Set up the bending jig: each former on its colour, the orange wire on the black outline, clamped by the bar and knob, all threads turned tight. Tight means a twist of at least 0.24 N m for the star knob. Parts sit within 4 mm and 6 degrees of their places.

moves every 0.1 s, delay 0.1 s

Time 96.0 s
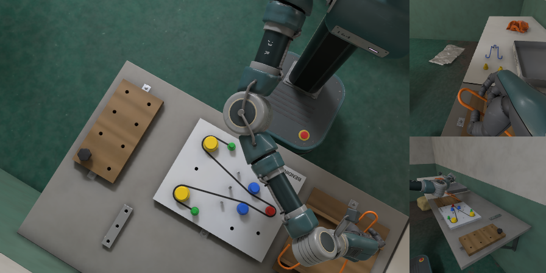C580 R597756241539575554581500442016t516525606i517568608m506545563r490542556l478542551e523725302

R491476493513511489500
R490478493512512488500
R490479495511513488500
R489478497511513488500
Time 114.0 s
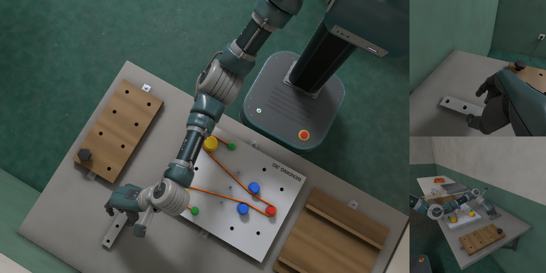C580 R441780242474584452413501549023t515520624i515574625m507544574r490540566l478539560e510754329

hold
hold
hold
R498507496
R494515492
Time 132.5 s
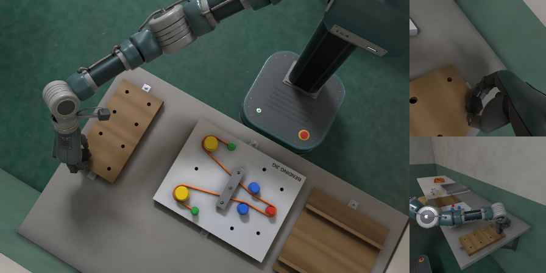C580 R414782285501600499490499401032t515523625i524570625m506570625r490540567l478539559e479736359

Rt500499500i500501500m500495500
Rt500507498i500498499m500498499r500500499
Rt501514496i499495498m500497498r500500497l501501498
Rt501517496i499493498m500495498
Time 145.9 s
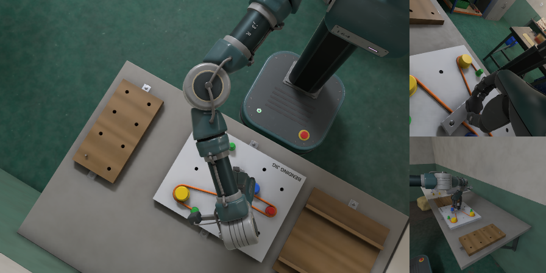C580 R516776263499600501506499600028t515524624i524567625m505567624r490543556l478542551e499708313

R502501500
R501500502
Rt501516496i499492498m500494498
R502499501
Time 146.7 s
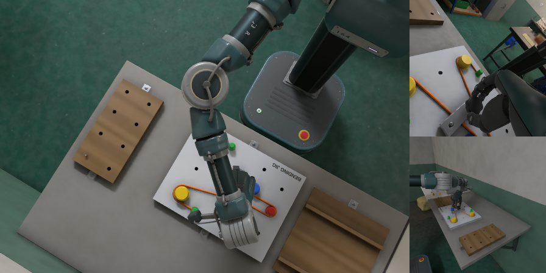C580 R516776264499600501506499600028t515524624i524567625m505567624r490543556l478542551e498708314

hold
R502501500
R502502501
R501502501
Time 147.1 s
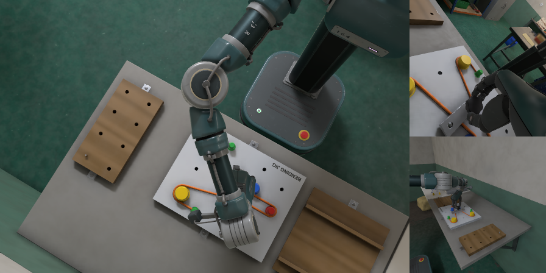C580 R516776264499600501506499600028t515524624i524567625m505567624r490543556l478542551e498709314

R501502501
R501502500
R502502501
R502502501
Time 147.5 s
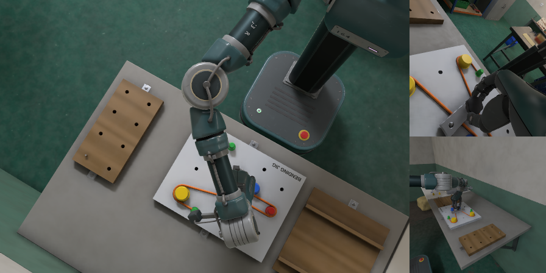C580 R516777264499600501506499600028t515524624i524567625m505567624r490543556l478542551e498709314

R501502501
R501502501
hold
R501503501
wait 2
R501502501
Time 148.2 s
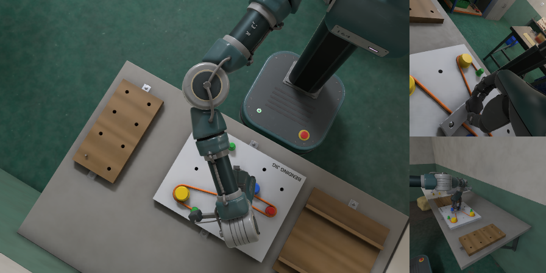C580 R516777264499600501506499600028t515524624i524567625m505567624r490543556l478542551e498709314

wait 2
R501499500
hold
R501500501
R501500501
hold
R501500501500502500500t503519495i498490497m501493498
R501500501500513500500t503526492i498487496m500489496
R501500501500528500500t504527492i498486496m500489496
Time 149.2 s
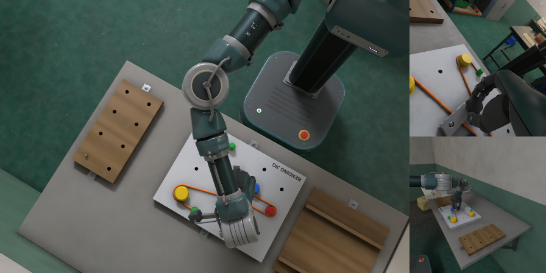C580 R516777264499600501508499600027t515525624i524567625m506568625r490543556l478542551e498710314

R501500501500543500500t504528491i498485496m500487496e488506512
R500500501499553501500
R500500501499558501500
R499500501499559500500i498485495e470508537
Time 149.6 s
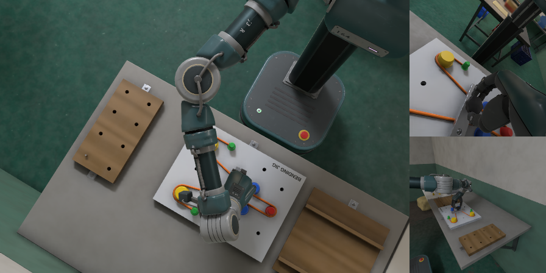C580 R517777264499600500564501577027t514525624i524567625m506567625r490543556l478542551e490713322

R499500500499559500500
R499500500499560500500e469501548
R498500501499560500500
R498499501499559500500e475493548
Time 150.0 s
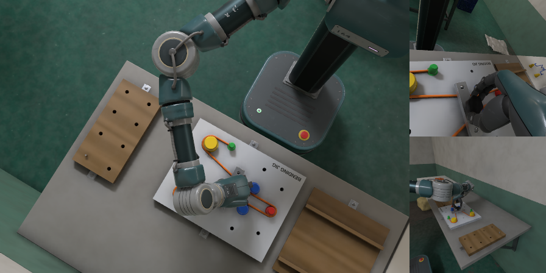C580 R517777264499600501600501506027t514525624i525567625m507568625r490543556l478542551e478714340

R498499501499553500500
R499498501498548501500t506527491i497484495m499486494e486484531
R499498501499543501500e490479522
R500498501499538500500
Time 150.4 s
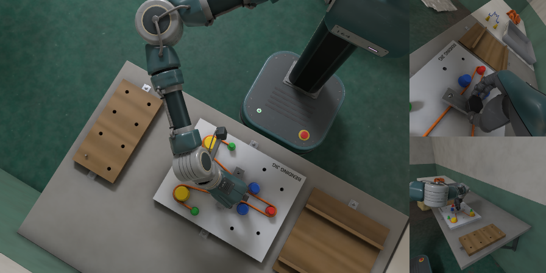C580 R517777264499600501579501439026t515526624i525568625m506568625r490543556l478542551e472708353

R500498501499534500500
R501497501499531501500e498481503
R502498502500531501500
R502498502500532500500
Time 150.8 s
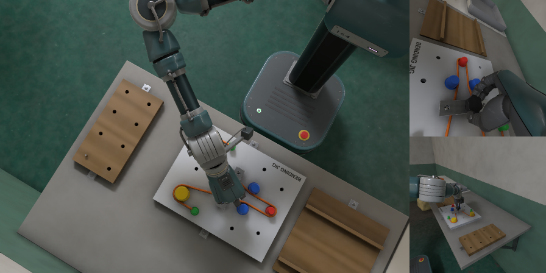C580 R516778264499600501542501409026t517526624i524568625m506567625r490543556l478542551e471701355

R502498502500534500500
R503498502500536501500
R503499502500544501500e506516485
R503499501500551501500
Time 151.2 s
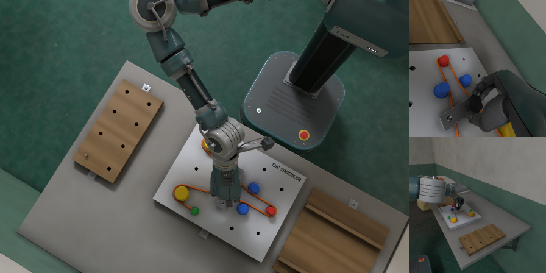C580 R516778264500600501494501400026t516526624i524568625m506568625r490543556l478542551e472707354

R503499501500556501500t502526491i497482494e515514463
R503499501501558501500
R503499500501559501500
R502500501501559501500e528518456
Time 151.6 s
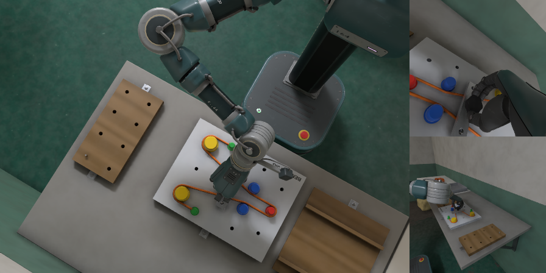C580 R516777264500600500426500433026t516526624i524568625m506567625r490543556l478542551e479714339

R502500501501559501500e530511457
R503500501501559501500e530495457
R503500501501559501500e529482459
R502500501501558501500e526474465
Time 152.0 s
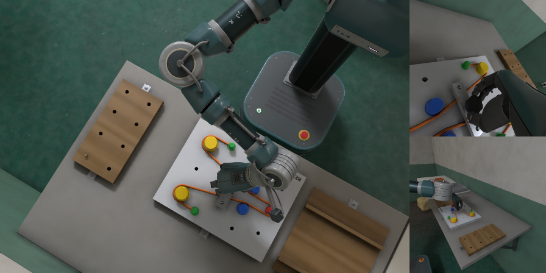C580 R516777264500600500400500508026t516526624i524567625m506567625r490543556l478542551e490713322

R502499501500551501500e522476473
R502499500500541501500e518480480
R502499500500524500500
hold
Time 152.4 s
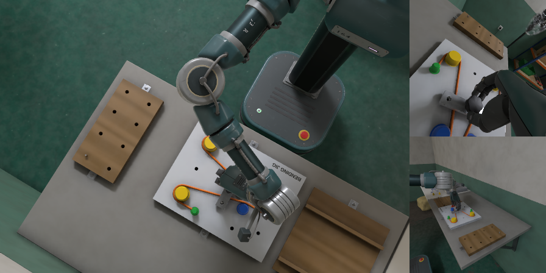C580 R516777264499600501427499569026t515525624i524567625m506567625r490543556l478542551e497705314

hold
R502499501500500500500t502521494i498487497m500491497
Rt501507499i499496499m500497499e501495499
Rt500499500i500501500m500501500
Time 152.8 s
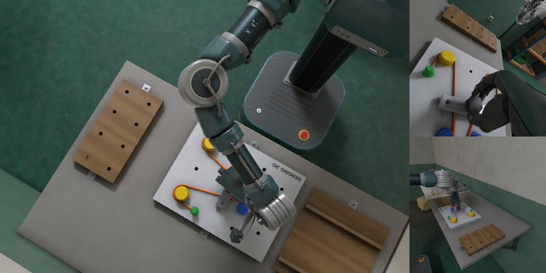C580 R516777264499600500428499570027t516525624i524568625m506567625r490543556l478542551e497705314

Rt500499500i500501500m500501500
Rt500499500i500501500m500501500
Rt500498500i500502500m500502500
Rt500494500i500505500m500506500r500499501l500499501
Rt499493500i499508500m500508500r500497503
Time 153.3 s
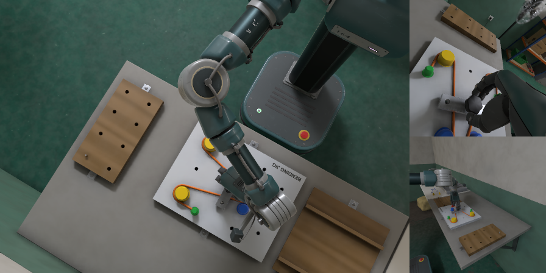C580 R517777264499600500428499570033t516522625i524571626m506570625r490543556l478542551e497704314

Ri500505500m500505500r500498506l501498505
Rt500498500i500502500l500499504
R501499500500498500500r500500503l501499506e501495499
R501499500500486500500r500500502e500488499
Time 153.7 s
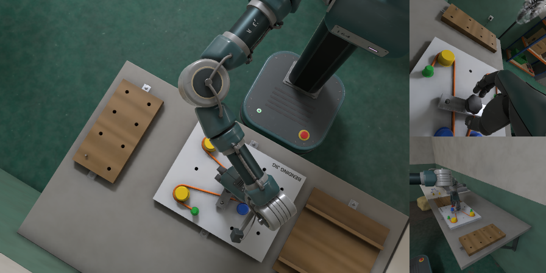C580 R517777264499600501428499570045t515516625i524577626m506577625r490540562l478540555e497703314

R501499499500470500500r500500502l501499503
R501499500500456500500r500500502e490481509
R502499501500447500500r500500502l500500501
R502499501500443500500r500500502
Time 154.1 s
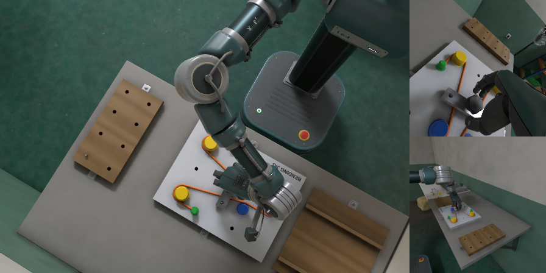C580 R516777264499600501405499531045t515516625i524577626m506577625r490540564l479539559e494696317

R502499501500442500500
R501498501500442500500
R501499501500442500500
R501499501499443500500e475488539
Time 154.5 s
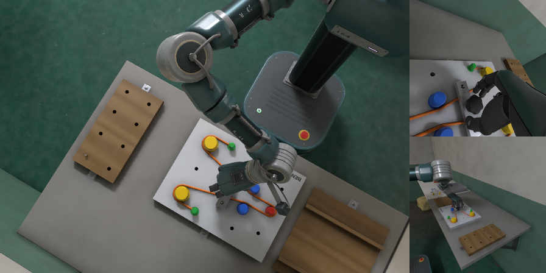C580 R517777264499600501412500453045t515516625i524577626m506577625r490540566l479539560e484691329

R501499501499443499500
R501498501500443499500e475502547
R500499501500445500500
R499500500499452500500
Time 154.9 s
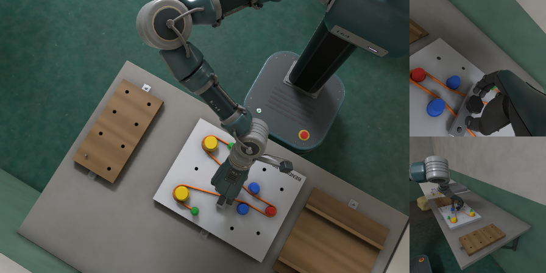C580 R517777265499600502472501404045t515516625i524577626m506577625r490540566l479539560e475689345

R501498498499459499500
R502498498499463499500e514461486
R501497498499471499500e519460479
R499497497498481500500e516472483
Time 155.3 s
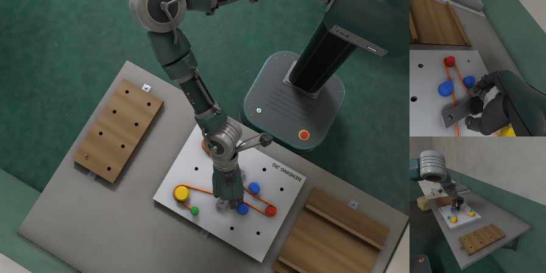C580 R517778265499600502529502404045t515516625i524577626m506577625r490540566l479539560e479676342

R498499498498488501500
R499500500499489501500e494511505
R501501501500489501500
R502501501500488500500
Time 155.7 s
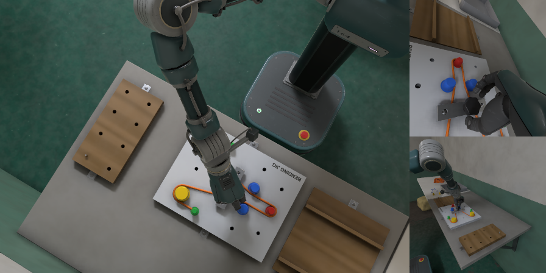C580 R516777264499600500547501412045t515516625i524577626m506577625r490540566l479539560e478678343

R501501501500488500500
R500500502500488500500e489533514
R501499501500488501500e492527512
R501500501501487501500e494529509
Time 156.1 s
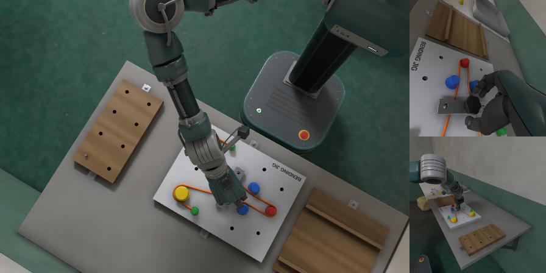C580 R516777264499600500561501421045t515516625i524577626m506577625r490540566l479539560e473690349

R501501501501476501500
R501502501501463500500
R501501501501453500500e508542483
R502500500501447500500
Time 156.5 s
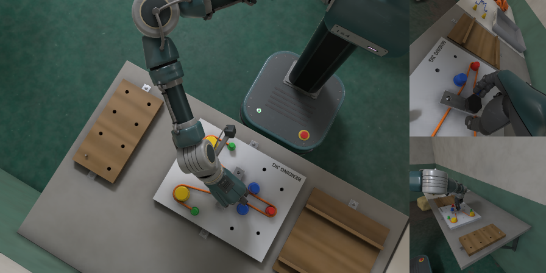C580 R516777265499600501587501450045t515516625i524577626m506577625r490540566l479539560e474704347

R502501501501443500500e522518458
R503499500500442500500
R503499500500441501500
R503499501500441501500e533497453
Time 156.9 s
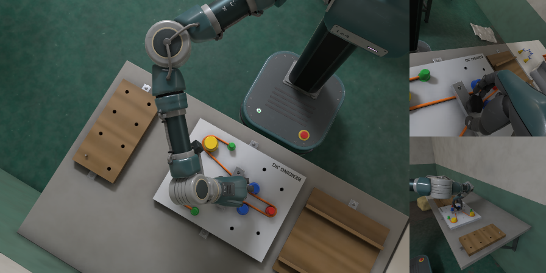C580 R517777264500600500597500526045t515516625i524577626m506577625r490540566l479539560e484710330

R502499501501441501500
R501498501501442501500e533491462
R501499501500442502500
R500498500500441502500e524487477
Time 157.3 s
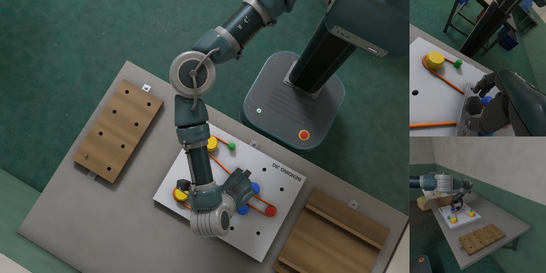C580 R517778265501600501548499588045t515516625i524577626m506577625r490540566l479539560e495707316

R501499500500445502500
R500498499500453501500
R501499500500467501500
R500499500500483501500
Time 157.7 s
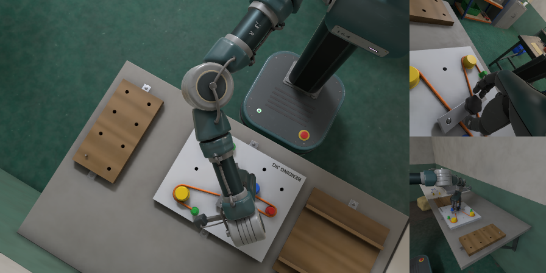C580 R517777264500600500480500598045t515516625i524577626m506577625r490540566l479539560e500703312

hold
hold
hold
hold
Rt500503500i500497500m500497500
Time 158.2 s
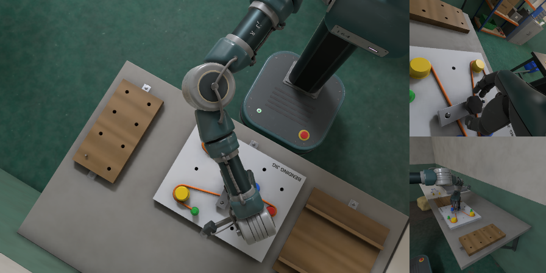C580 R516777264499600500472499596044t515517625i524576626m506576625r490540566l479539560e500703311

Rt500506500i500494500m500495500
hold
Rt500505500i500494500m500495500
Rt499505500i500494500m500495500
Rt499505500i500494500m500495500
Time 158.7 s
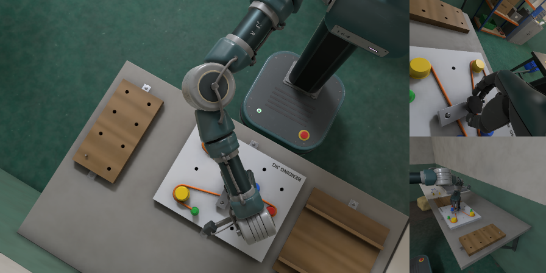C580 R516777264499600500472499596032t516523625i524570626m506570625r490540566l479539560e500703311

Rt500500499i500499500m500495500
R502499501t500507498i499496499m500498499
Rt501518495i498491497m500494497r500501498l500500498
Rt502528491i498486495m500489495r500500497
R501499500500503500500t503530490i498485495m500488495l501500497
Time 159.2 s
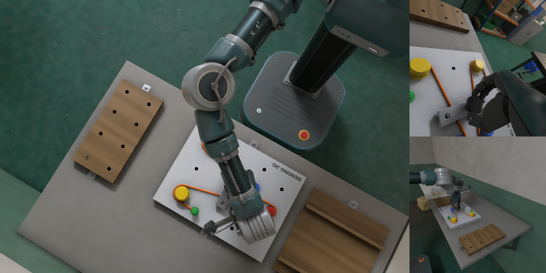C580 R516777264499600500472499596027t515525624i524568625m506567625r491541564l479539558e500703312

R501499501500515500500r500500497
R501499501500529500500t503528491r500500497l501501498e499506501
R501499501500544500500l500500498
R501499501500553501500r499500497l500500498e489508511
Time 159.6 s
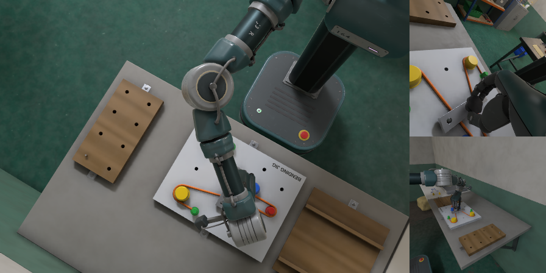C580 R517777264499600500507500600027t515525624i524567625m506567625r491540561l479540555e499705313

R501499501500558500500
R501499501499558500500r500501497l500501498
R500499501499558500500e471505531
R500499501499558500500
